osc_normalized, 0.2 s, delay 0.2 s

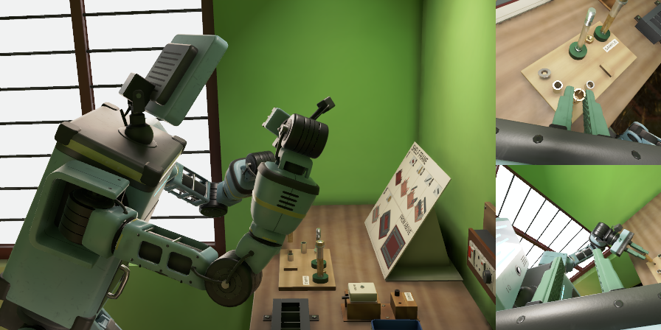R 473 -106 415, -22 97 -12, 79 10 -61, 40. L 478 158 90, 38 -58 -72, -80 -60 6, 14. Base. Camera 500 -1390 662, -8 97 -25, 100 7 -4

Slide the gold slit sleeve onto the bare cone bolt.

[0.039, 0.067, -0.002, 0.024, 0.171, -0.144, 0.26, 0.027, -0.049, 0.161, -0.216, 0.016, 0.038, 1.00, 0.000, 0.000, 0.000]
